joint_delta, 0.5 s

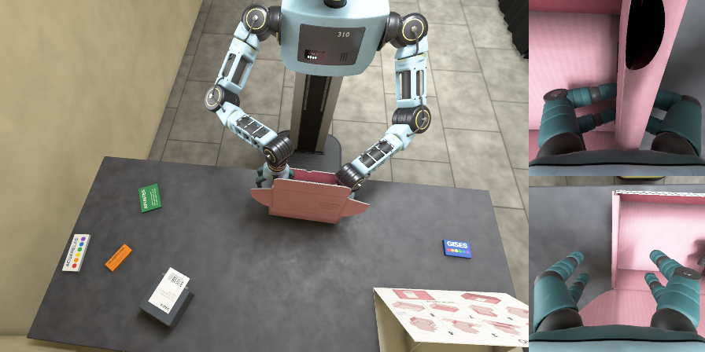R joints 50 26 -54 92 53 -107 -41, 488 -135 867, -1 -5 -100, -1 100 -5, 85, tips 18 -50 131, 19 51 131, -19 50 131, -19 -50 131. L joints 43 19 -58 77 44 -89 -45, 492 100 748, 0 0 -100, 1 100 0, 2, tips 19 14 106, 19 -5 107, -19 -6 107, -19 13 107. Torso joints 691. Base. Camera 961 -89 1807, -47 -8 -88, -12 99 -3

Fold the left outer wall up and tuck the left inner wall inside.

R506496500488499503493499t500500500i500500500m500500500r500500500 L506494501485500503495498t500487489i500517482m500518480r500481483 B500500500
